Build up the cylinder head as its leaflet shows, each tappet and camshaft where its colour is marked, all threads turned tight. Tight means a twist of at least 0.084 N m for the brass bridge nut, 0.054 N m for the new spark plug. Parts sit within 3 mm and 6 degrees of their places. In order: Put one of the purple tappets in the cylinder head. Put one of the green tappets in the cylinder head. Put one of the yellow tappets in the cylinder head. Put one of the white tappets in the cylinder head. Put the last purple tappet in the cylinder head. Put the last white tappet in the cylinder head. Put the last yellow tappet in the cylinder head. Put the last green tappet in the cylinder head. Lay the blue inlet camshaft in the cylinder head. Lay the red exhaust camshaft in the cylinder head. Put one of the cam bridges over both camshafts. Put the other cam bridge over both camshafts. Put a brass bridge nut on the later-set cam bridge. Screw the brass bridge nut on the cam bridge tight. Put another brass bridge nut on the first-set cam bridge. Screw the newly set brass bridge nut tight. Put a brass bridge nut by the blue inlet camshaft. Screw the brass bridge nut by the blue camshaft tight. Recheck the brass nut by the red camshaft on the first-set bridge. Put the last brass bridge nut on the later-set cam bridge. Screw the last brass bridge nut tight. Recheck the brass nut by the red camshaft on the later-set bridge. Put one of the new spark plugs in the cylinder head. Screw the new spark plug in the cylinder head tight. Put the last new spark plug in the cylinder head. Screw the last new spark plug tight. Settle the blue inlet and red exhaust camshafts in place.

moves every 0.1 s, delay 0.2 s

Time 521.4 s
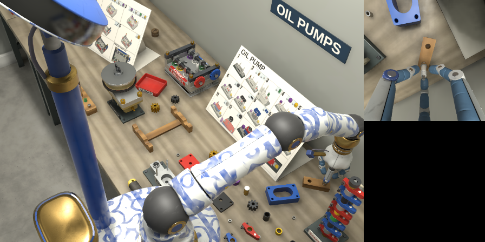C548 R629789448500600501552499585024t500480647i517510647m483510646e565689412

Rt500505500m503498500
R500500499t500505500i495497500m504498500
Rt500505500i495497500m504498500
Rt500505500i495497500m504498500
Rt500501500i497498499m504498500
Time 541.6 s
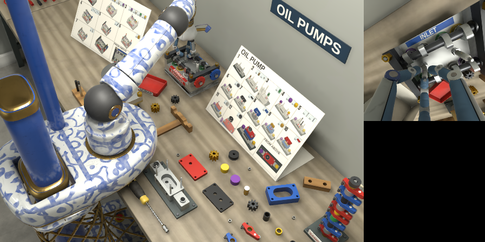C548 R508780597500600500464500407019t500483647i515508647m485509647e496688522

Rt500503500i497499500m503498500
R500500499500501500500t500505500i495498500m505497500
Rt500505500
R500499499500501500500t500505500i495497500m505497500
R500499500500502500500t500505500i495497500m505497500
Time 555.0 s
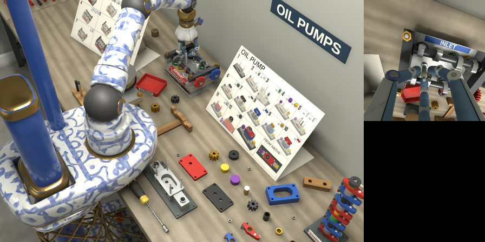C548 R508780597501600500545500411017t500483647i515508646m486508646e467683535

R500499500500445501500
R500500500500444500500
R500500500500444500500
R500500500500445501500
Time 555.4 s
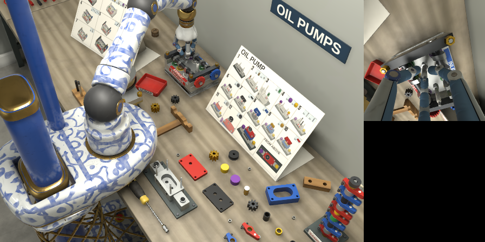C548 R508780597500600500597500475018t500483647i515509646m485509646e472682532

R501500499500445501500
R500500499500445500500
R499499500500445500500
R500499500500444501500
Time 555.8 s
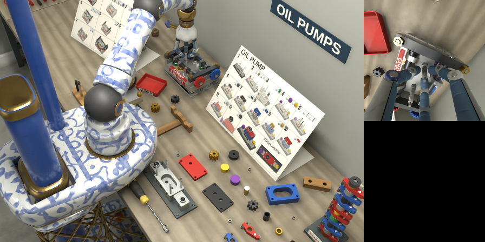C548 R508781597500600500582500557018t500483647i515509646m485509646e477682530

R501500500500444501500
R500500500500445500500
R499500500500445500500
R500500500500444500500
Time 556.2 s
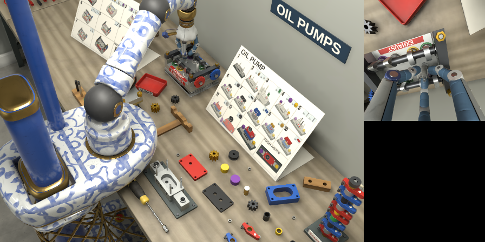C548 R508780597500600500511500599018t500483647i515509646m485509646e482682528

R500500500500444500500
R500500499500445500500
R500499499500445501500
R500500500499445501500
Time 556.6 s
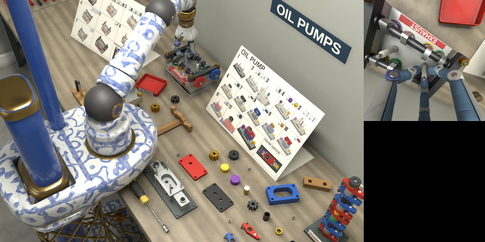C548 R508781597501600500432500573018t500483647i515509646m485509646e486683526

R500500500500444500500
R500500500500444500500
R500499500500445500500
R500500500500445500500
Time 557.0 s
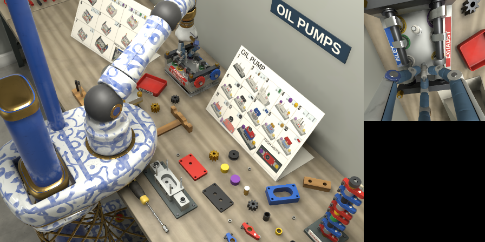C548 R508781597500600500400500497018t500483647i515509646m485509646e491685524

R499500500500447500500
R500500500500456500500
R500500500500468501500
R500500500500481501500
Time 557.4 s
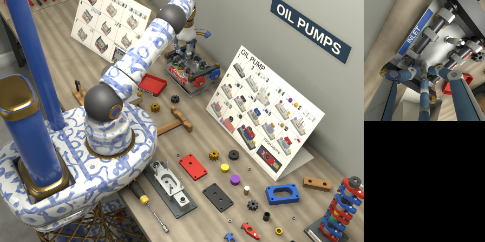C548 R508780597501600500436501423018t500483647i515509646m485509646e494687523

R500500499500490500500
hold
hold
hold
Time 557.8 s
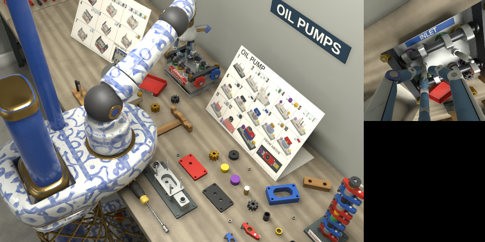C548 R508781597500600500465500406018t500483647i515509646m485509646e496688522

Rt500506499i497498500m504497500
R500499500500501500500
Rt500505500
R500500500500501500500t500499500i496498500m505498500
R499500500500502500500t500499500m504498500
